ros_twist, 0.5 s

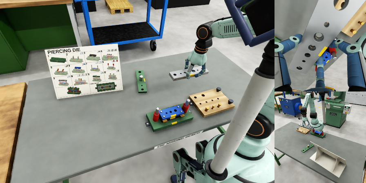R 325 89 205, 1 0 -100, -100 3 -1, 57, tips 0 -52 146, 22 16 145, -26 16 145. Base. Camera -196 620 759, 64 -26 -73, -34 -94 3

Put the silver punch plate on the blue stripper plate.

twist: {linear: {x: 0.000, y: 0.000, z: 0.000}, angular: {x: 0.00, y: 0.00, z: 0.00}}
gripper: {position: 0.042}
thumb: {thumb_x: 0.000, thumb_y: 0.000, thumb_z: 0.000}
index: {index_x: 0.000, index_y: 0.000, index_z: 0.000}
middle: {middle_x: -0.003, middle_y: 0.000, middle_z: 0.002}
cmd_vel: {linear: {x: -0.037, y: 0.074}, angular: {z: 0.000}}
